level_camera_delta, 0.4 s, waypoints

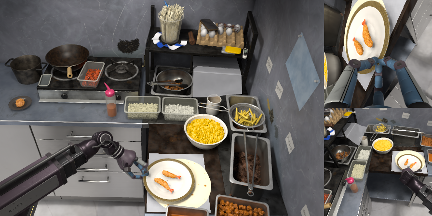R -45 1081 802, 70 70 -14, -69 71 14, 0, tips 0 -7 144, 4 6 144, -6 6 144. Camera 1104, 2 66 75, 100 -3 0

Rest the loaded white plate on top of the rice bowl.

R501477500498500486534t500527480i472477470m528479473
